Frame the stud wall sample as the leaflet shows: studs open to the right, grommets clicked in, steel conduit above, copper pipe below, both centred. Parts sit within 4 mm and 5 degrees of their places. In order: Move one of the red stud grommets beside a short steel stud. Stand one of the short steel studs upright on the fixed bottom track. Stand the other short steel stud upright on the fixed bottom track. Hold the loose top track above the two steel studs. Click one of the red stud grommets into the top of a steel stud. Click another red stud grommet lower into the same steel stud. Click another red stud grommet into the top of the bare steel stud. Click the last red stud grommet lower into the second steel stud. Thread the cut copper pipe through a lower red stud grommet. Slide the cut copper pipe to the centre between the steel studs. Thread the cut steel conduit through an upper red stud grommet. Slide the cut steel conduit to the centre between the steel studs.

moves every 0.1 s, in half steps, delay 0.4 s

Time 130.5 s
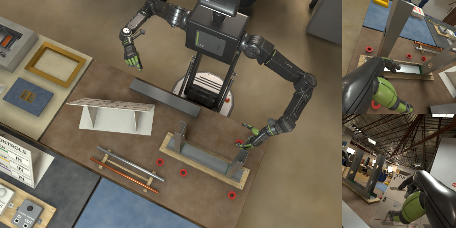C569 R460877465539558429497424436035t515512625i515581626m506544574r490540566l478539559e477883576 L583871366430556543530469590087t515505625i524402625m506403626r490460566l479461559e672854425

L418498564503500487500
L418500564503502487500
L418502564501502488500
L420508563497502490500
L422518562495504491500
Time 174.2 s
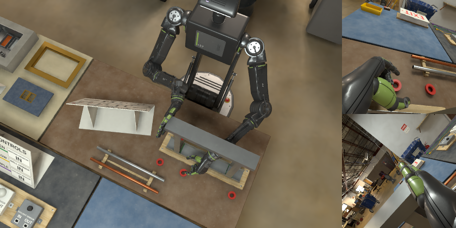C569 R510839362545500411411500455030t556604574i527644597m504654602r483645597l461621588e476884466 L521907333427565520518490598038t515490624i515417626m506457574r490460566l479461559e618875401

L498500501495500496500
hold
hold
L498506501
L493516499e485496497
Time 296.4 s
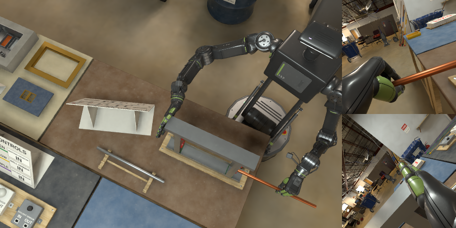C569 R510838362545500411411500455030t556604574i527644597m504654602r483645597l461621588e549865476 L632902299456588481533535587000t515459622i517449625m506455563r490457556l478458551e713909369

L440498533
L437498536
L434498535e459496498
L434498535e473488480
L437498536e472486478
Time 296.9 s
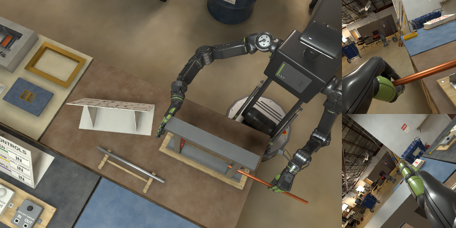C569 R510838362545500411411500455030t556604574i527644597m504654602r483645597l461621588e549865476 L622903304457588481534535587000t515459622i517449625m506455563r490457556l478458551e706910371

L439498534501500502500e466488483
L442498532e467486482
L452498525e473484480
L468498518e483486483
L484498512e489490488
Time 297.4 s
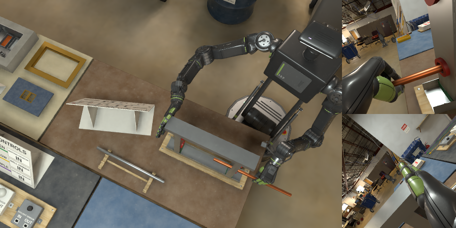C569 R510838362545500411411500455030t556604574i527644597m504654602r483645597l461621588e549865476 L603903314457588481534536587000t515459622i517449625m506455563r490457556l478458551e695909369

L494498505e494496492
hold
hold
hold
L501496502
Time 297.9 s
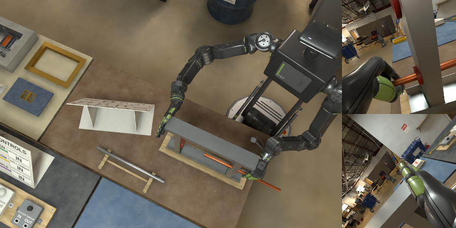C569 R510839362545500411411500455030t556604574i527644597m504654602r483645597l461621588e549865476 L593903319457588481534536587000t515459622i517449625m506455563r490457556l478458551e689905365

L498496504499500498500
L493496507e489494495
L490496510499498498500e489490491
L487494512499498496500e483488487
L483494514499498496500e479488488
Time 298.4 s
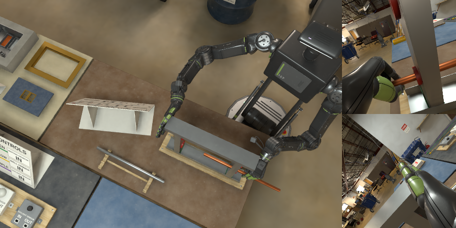C569 R510838362545500411411500455030t556604574i527644597m504654602r483645597l461621588e549865476 L592903320457588481534536587000t515459622i517449625m506455563r490457556l478458551e689905365

L483494514498498497500e482488488
L487492512498500497500e486488488
L491494509e491488487
L496496505500500500500e496490488
Le499494491
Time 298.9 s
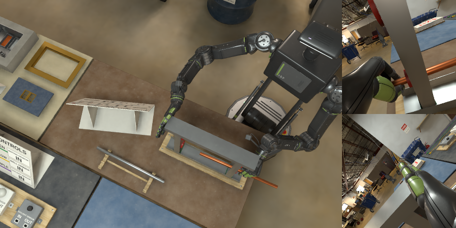C569 R510839362545500411411500455030t556604574i527644597m504654602r483645597l461621588e549865476 L588902323460589478534536587000t515459622i517449625m506455563r490457556l478458551e684903362

hold
hold
Lt503479490
Lt503484493i503515494
Lt501494498i501505498
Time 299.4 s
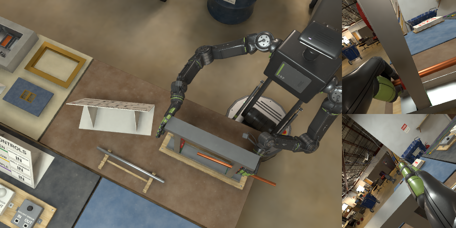C569 R510839362545500411411500455030t556604574i527644597m504654602r483645597l461621588e549865476 L586902324461590478534536587000t515459622i517449625m506455563r490457556l478458551e683901360

Lt500501500i499499500
Lt499503500i497497500
Lt500505500i499495500
Lt500518501i498482499m500502503r500502504l500502504
Lt500521501i498481499m500501504l500501503
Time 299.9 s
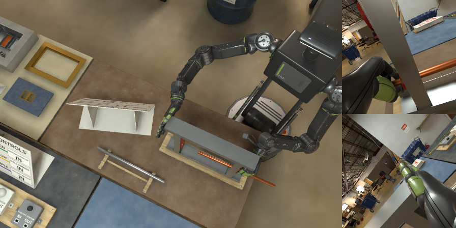C569 R510838362545500411411500455030t556604574i527644597m504654602r483645597l461621588e549865476 L586902324461590478534536587000t515460622i518447625m506455563r490457556l478458551e683901360

Lt500520501i498487500m500501507r500502507l501502506
Lt500506501m500500504r500500504l500501503
Lt500497501i500501501m500500506r500500504l500500503
Lt500494501m500500502r500500502l500500502
L512498496m500500502r500500502
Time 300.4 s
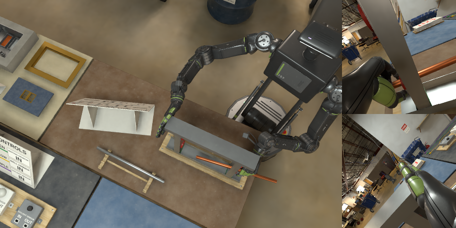C569 R510838362545500411411500455030t556604574i527644597m504654602r483645597l461621588e549865476 L586901324461589478534536587020t515478623i515430625m506456566r490459559l478460554e683901360

L525498490t500498500m500500502r500500502
L543498481l500500501
L561498471r500501501
L576498462m500500501
L588498458l501500501e584494479
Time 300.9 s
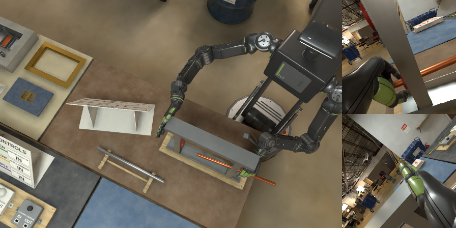C569 R510839362545500411411500455030t556604574i527644597m504654602r483645597l461621588e549865476 L587901323461589478534536587020t515477625i515429626m507456572r490459564l478460558e684901360

L593498455499500498500e591488479
L590498454e589484483
L579498463
L567498469
L548498478
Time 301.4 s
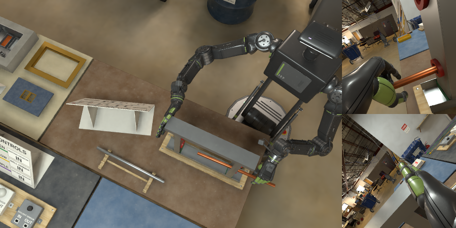C569 R510838362545500411411500455030t556604574i527644597m504654602r483645597l461621588e549865476 L606901313461589478534536587019t515477624i515429626m507457574r490460566l479460559e701901356

L528496487
L513498493
hold
hold
hold
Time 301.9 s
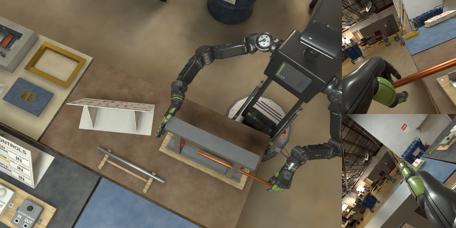C569 R510838362545500411411500455030t556604574i527644597m504654602r483645597l461621588e549865476 L624902304461590478534536587019t515477624i515429626m507457574r490460566l479460559e720897353

L502496503
L504494502
L505490504
L506488505
L506486505
L505486504
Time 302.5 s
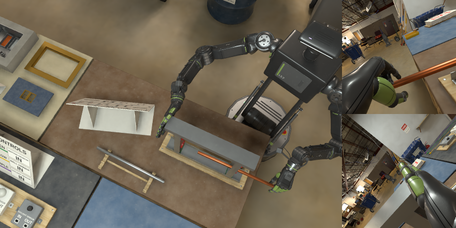C569 R510838362545500411411500455030t556604574i527644597m504654602r483645597l461621588e549865476 L625902304462590478534536587019t515477624i515429626m507457574r490460566l479460559e722897353

L504490502
L502494503
hold
L501496502
Lt500495500i500507500
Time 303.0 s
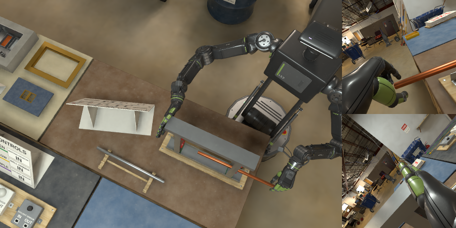C569 R510838362545500411411500455030t556604574i527644597m504654602r483645597l461621588e549865476 L626899305462590478534536587019t515477624i515429626m507457574r490460566l479460559e722896352

hold
L503498500t500495500i500507500
Lt500495500i501507500
Lt500496500i501507500
Lt500496500i501507500
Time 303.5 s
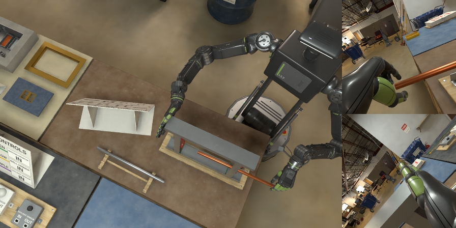C569 R510838362545500411411500455030t556604574i527644597m504654602r483645597l461621588e549865476 L626898305462590478534536587016t515475624i515432626m507457574r490460566l479460559e722896352

Lt500495500i501507500
Lt500495499i501507498
Lt501486495i502515493m500500498r500499498l500500498
Lt502477491i504523489m500500497r500500497
Lt503475490i505523489l500500497
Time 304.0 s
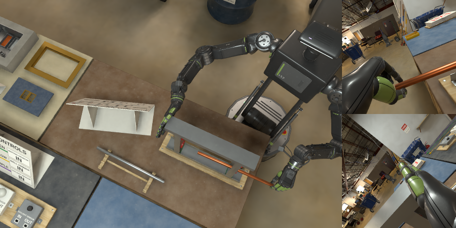C569 R510838362545500411411500455030t556604574i527644597m504654602r483645597l461621588e549865476 L626898305462590478534536587006t515469625i516441627m507457574r490460566l479460559e722896352

Lt503475491m500500497r500500497
Lm500500497r500500497l501499498
Lm500500497l501499498
Lm500500497r500500497l501499498
L501498502
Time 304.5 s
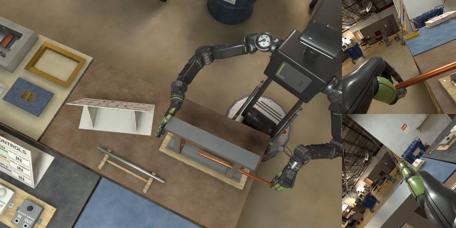C569 R510838362545500411411500455030t556604574i527644597m504654602r483645597l461621588e549865476 L626898305462590478534536587003t515468624i516444625m507456571r490460563l479460557e722896352

L497498502m500500497r500499497l500500498
L494498505
L486498508m500500497l500500498
L477498512t503475490r499499498
L467498516
L463498517m500499498r499499499l500499499
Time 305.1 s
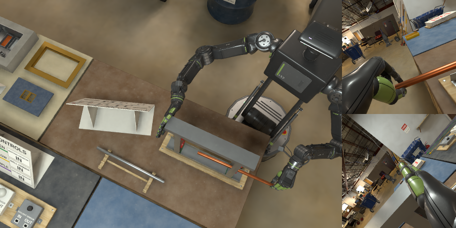C569 R510838362545500411411500455030t556604574i527644597m504654602r483645597l461621588e549865476 L626898305462590478534536587003t515468624i516444625m507456567r491460559l479459554e722896352

L460498519
L461498518
L467500516t503476491r500499499
L473498514e474500499
L484498509
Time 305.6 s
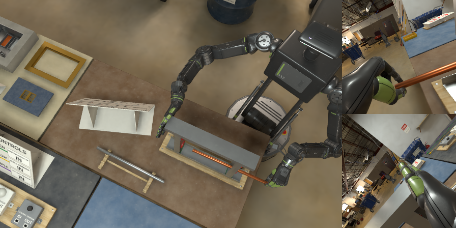C569 R510838362545500411411500455030t556604574i527644597m504654602r483645597l461621588e549865476 L617898309462590478534536587003t515468624i516443625m507455563r490458556l478459552e711898353

L491498504
L497500502
hold
L501500502
hold
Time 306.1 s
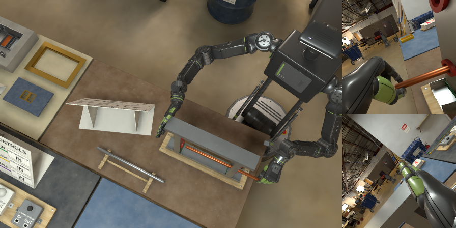C569 R510838362545500411411500455030t556604574i527644597m504654602r483645597l461621588e549865476 L610898312462590477534536587004t515468624i516443625m507455562r490457556l478458551e705899353

hold
L498500501
L495500504
L492498506t505476491
L490498507
L490500507
L492500506
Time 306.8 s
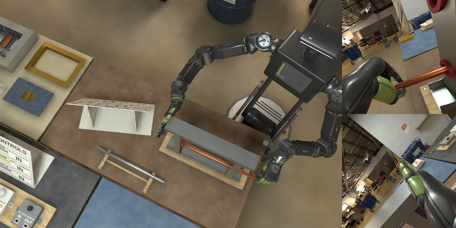C569 R510838362545500411411500455030t556604574i527644597m504654602r483645597l461621588e549865476 L609898313462590478534536587004t514468624i516443625m507455562r490457556l478458551e704899353

L495498504
L497498502
hold
hold
hold
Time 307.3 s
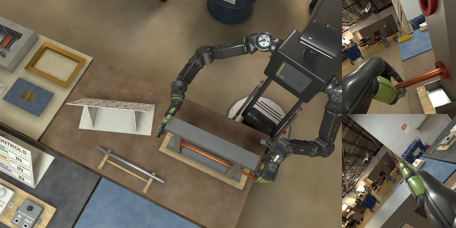C569 R510838362545500411411500455030t556604574i527644597m504654602r483645597l461621588e549865476 L606898314462590478534536587004t515468624i516443625m507455562r490457556l478458551e701899354

L498500501
L494500505
L484498509
L475500513
L468500518
L467500519
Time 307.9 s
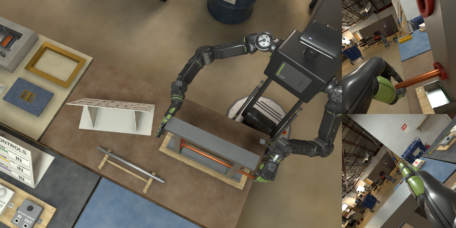C569 R510838362545500411411500455030t556604574i527644597m504654602r483645597l461621588e549865476 L605898315462590478534536587004t515468624i516443625m507455562r490457556l478458551e700900354

L462500520
L462500520
L468500518501500502500
L473500514
L483500510
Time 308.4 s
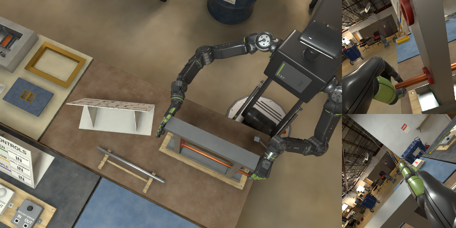C569 R510838362545500411411500455030t556604574i527644597m504654602r483645597l461621588e549865476 L598898318462590477534536587004t515468624i516443625m507455562r490457556l478458551e693900356

L490500507
hold
hold
hold
Lt502487496i502512496
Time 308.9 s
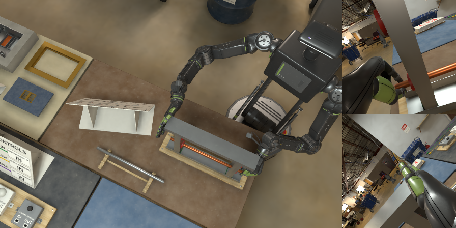C569 R510838362545500411411500455030t556604574i527644597m504654602r483645597l461621588e549865476 L589898323461590478534536587004t515468624i516443625m507455562r490457556l478458551e685900358

Lt500499500i500501500
Lt500502500i500498500
Lt500504500i499496500
Lt500509500i499490499m500500502r500501502l500501501
Li499489499m500503504r500502506l500500503
Lt501503500i500493500m499500506r500501505l500501503
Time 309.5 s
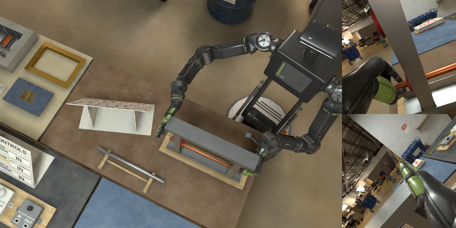C569 R510838362545500411411500455030t556604574i527644597m504654602r483645597l461621588e549865476 L588898323461589478534536587005t515469624i516442626m507455562r490457556l478458551e684900358

Lm500502506r500501503l501503504
Lm500500506r500500502l501502505
Lt500499500i500501500m500500502r500500502l500500503
Lm500500502r500500502l500499503
Lm500500502r500500502l500500502
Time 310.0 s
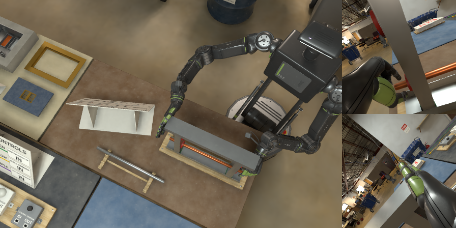C569 R510838362545500411411500455030t556604574i527644597m504654602r483645597l461621588e549865476 L588898323461589478534536587018t515476624i515431625m506456567r490459561l478459554e684900358

Lm500500502r500500502
Lm500500502r500500502
Lm499499502r500500502
L503498498
hold
hold
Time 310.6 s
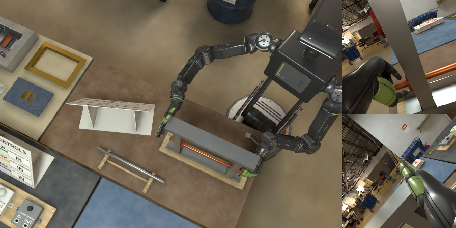C569 R510838362545500411411500455030t556604574i527644597m504654602r483645597l461621588e549865476 L588898323461589478534536587016t515475624i515431626m507457572r490459564l478461559e685900358

L503498500
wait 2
R500496503 L512498499e509498491
R492496506 L521498495
R483496510 L536496491
R475498516 L548492488t500503500i500498500
R471502521501500502500 L549480482499500498500
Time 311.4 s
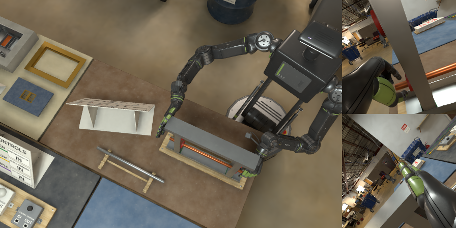C569 R510838362545500411411500455030t556604574i527644597m504654602r483645597l461621588e549865476 L588898323461589478534536587016t515475624i515431626m506456574r490459566l478461559e685900358

R471506528501500504500 L542460477
R483516537501500512500 L528434475496498498500
R497526547504498519500 L517414473495498496500e479462461
R513538559506498525500 L512404472495498496500e471452457
R528546569507498530500 L509398469493498497500e467448457
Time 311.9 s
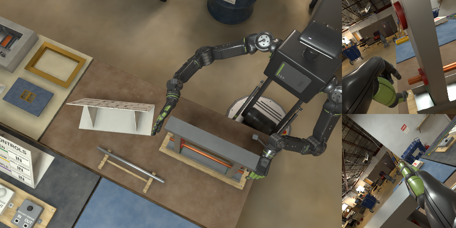C569 R503839367545501411411499455030t556604574i527644597m504654602r483645597l461621588e550866475 L599895319462590477534537587020t515477624i515430626m506456574r490459566l478461559e694899354

R534550571506496533500 L509398469494498499500e465446461
R537552572506494535500 L511398470496498498500e466442463
R539552571506494535500 L511400470495498496500
R541552571506496535500 L509400469493498497500
R544548572506496535500 L509400469494498499500
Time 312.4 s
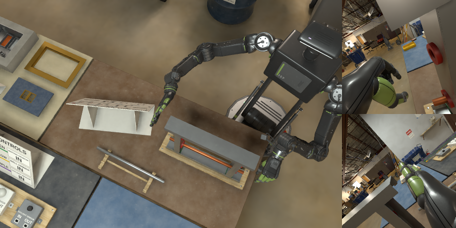C569 R504848380545513411413484454030t556604574i527644597m504654602r483645597l461621588e552871487 L602874311464589473534540585020t515478624i515429626m506456574r490459566l478461559e688889345

R550544570505494534500 L509398469493498497500
R556536568505492534500 L509400469493498497500
R562530566505492534500 L511402470494496499500
R570522563503492535500e560524553 L510410473496498498500
R578516560500490534500e566526546 L508424477496498498500
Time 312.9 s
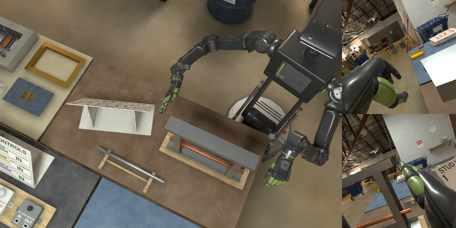C569 R514864400540533414424460449030t556604574i527644597m504654602r483645597l461621588e563879506 L604846302467589468533543584020t515478624i515429626m506456574r490459566l478461559e679872336

R582512559500488534500e571528540 L508446484
R585512560500490534500e577528535 L506468491
R585510560499490533500 L504486495497500500500
R584510558501490532500
R575508552501490529500 L504498499
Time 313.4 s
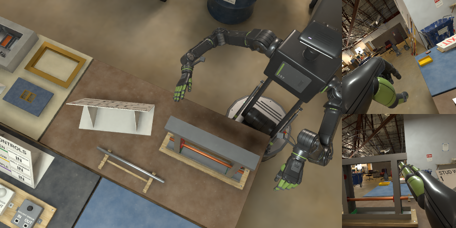C569 R533873419531549418447437443030t556604574i527644597m504654602r483645597l461621588e584888524 L606819294470588463533546583020t515478624i515429626m506456574r490459566l478461559e672850332

R563506543500492524500
R544504530500494517500
R528502519500494510500
R514500509e511498505
hold
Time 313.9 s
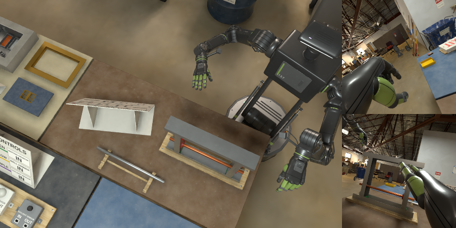C569 R554876435521557421473425439030t556604574i527644597m504654602r483645597l461621588e606894530 L606817293471588462533547582020t515478624i515429626m506456574r490459566l478461559e672849332

R503500500500500500500
hold
hold
B501497500
B502492500
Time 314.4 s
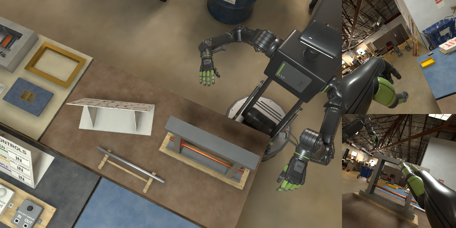C569 R559877438520558421480424439030t556604574i527644597m504654602r483645597l461621588e609894531 L606817293471587462533547582020t515478624i515429626m506456574r490459566l478461559e672849332

B504486500
B505480500
B507474500
B508469501
B509465501
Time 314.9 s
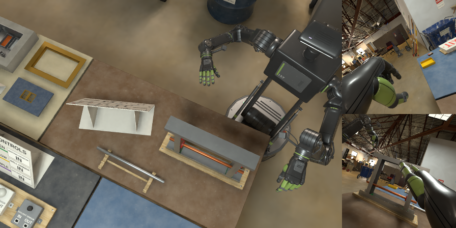C569 R558877439519558421480424439030t556604574i527644597m504654602r483645597l461621588e608894531 L605817293470587462533547582020t515478624i515429626m506456574r490459566l478461559e670849332

B511460500
B512455500
R498498501 B513451501
B514448501
B515445500
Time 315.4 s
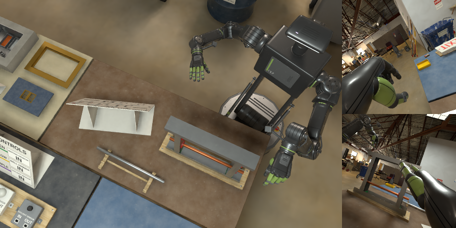C569 R544877446520558421480424439030t556604574i527644597m504654602r483645597l461621588e594894538 L591817300470587462533547582020t515478624i515429626m506456574r490459566l478461559e657849340

B516442500
B516440501
B516438501
B517437501
B517436501
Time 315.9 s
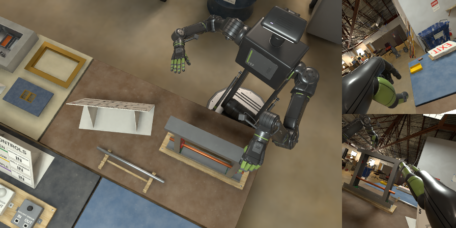C569 R516877460520558421480424439030t556604574i527644597m504654602r483645597l461621588e562894555 L563817315470587462532547582020t515478624i515429626m506456574r490459566l478461559e625849356

B517436501
B517436500
B517437500
B517438501
R503498500 B516441501
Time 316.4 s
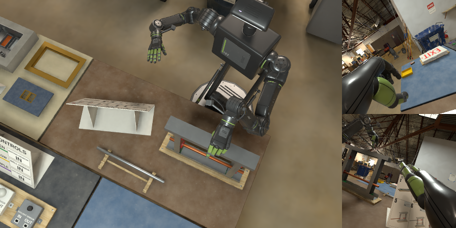C569 R487877475520558421481424439030t556604574i527644597m504654602r483645597l461621588e537894568 L535817330471587461532547582020t515478624i515429626m506456574r490459566l478461559e600849369

B515443501
B514446500
B513450500
B512453501
B512457501
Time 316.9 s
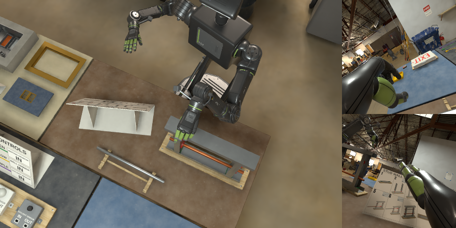C569 R455877491520558421481424439030t556604574i527644597m504654602r483645597l461621588e505894584 L503817346471587461532547582020t515478624i515429626m506456574r490459566l478461559e569849386

B511462500
B509467500
B507472500
B506477500
B504483500
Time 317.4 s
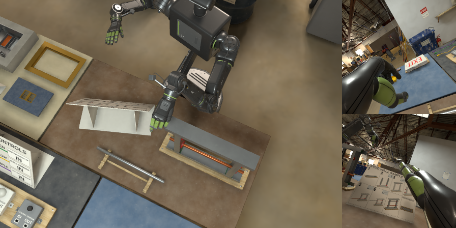C569 R430877504520558421481424439030t556604574i527644597m504654602r483645597l461621588e479894597 L479817359471587461532547582020t515478624i515429626m506456574r490459566l478461559e544849398

B503489501
B502494500
hold
hold
hold
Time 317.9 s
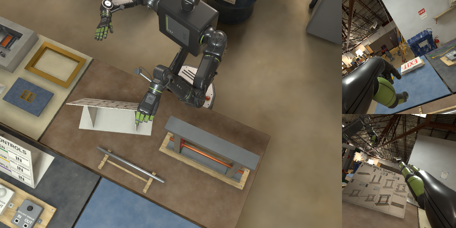C569 R416877511521558421481424439030t556604574i527644597m504654602r483645597l461621588e466894604 L465817366471587461532547582020t515478624i515429626m506456574r490459566l478461559e531849405

hold
hold
hold
hold
hold
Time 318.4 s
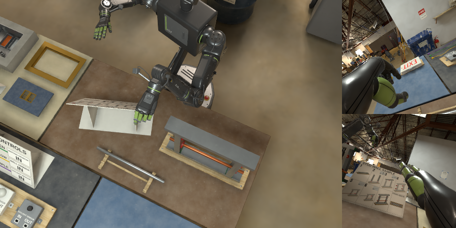C569 R415877511520558421481424438030t556604574i527644597m504654602r483645597l461621588e464894604 L464817366471587461532547582020t515478624i515429626m506456574r490459566l478461559e529849406

L500508497
L497522495
L490542490499502498500
L483560483499504498500
L477578477497504500500
